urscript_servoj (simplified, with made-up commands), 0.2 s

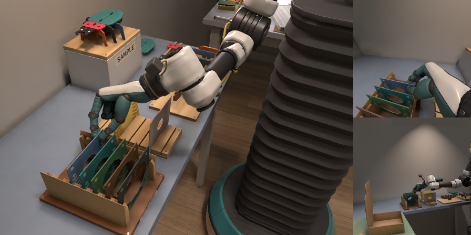R joints 10 11 81 -39 -57 113, 537 -419 104, 65 -8 -76, 3 -99 13, 0, tips 15 40 124, 24 52 125, 6 52 125, -10 43 56, -22 42 51. Torso joints 444. Base. Camera 866 -88 540, -68 -32 -65, -46 89 4
servoj([0.1703, 0.1947, 1.4105, -0.6838, -0.9881, 1.9792])
rq_move(255)
set_thumb([0.015, 0.040, 0.124])
set_index([0.024, 0.052, 0.125])
set_middle([0.006, 0.052, 0.125])
set_ring([-0.010, 0.043, 0.056])
set_little([-0.022, 0.042, 0.051])
set_torso([0.444])
set_base([0.000, 0.000, 0.0000])

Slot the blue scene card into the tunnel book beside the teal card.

servoj([0.1694, 0.1934, 1.3873, -0.6958, -0.9691, 1.9988])
rq_move(254)
set_thumb([0.017, 0.055, 0.118])
set_index([0.022, 0.046, 0.122])
set_middle([0.006, 0.046, 0.122])
